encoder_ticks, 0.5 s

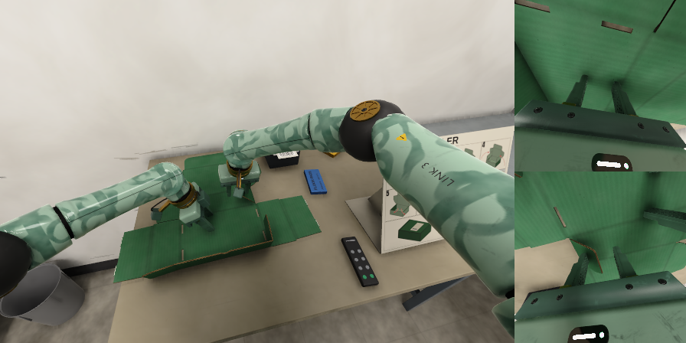R joints 97 7 -124 61 115 -59 69, 603 -68 54, 21 6 -98, -2 100 6, 46. L joints 74 17 -88 66 106 -73 -24, 540 33 17, 0 -34 -94, 100 -1 0, 45. Torso joints 347. Base. Camera 141 -19 569, 71 -17 -68, -24 -97 0
3146,2129,636,2742,3360,1378,2833,46,2885,2236,1044,2797,3252,1221,1773,45,347,0,0,2048

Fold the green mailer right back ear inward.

3088,2075,641,2658,3346,1386,2819,46,2876,2230,1042,2786,3243,1231,1763,45,346,0,0,2048
